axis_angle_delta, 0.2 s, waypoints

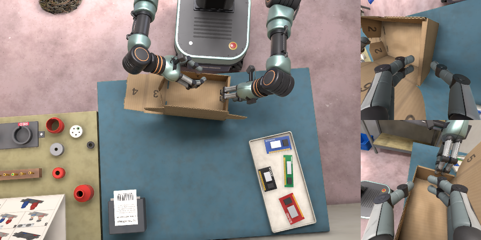R 538 -84 988, -1 84 -54, 96 17 24, 27, tips 0 -23 146, 12 22 147, -12 22 147. L 601 28 943, 4 -48 -88, -1 88 -48, 33, tips 0 29 147, 12 -21 147, -12 -22 147. Base. Camera 877 -124 2161, -15 -1 -99, -7 100 0

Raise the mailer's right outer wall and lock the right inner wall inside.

right position: 0.7 -2.4 0.0; rotation: -0.21 -0.84 0.51 9.5; gripper: 2.7; thumb: 0.0 0.0 0.0; index: 0.0 0.0 0.0; middle: 0.0 0.1 0.0
left position: 0.1 0.5 1.5; rotation: -0.43 0.44 0.79 6.7; gripper: 2.8; thumb: 0.0 -0.5 -0.1; index: 0.0 0.0 0.0; middle: 0.0 0.0 0.0
base: 0.0 0.0 0.0
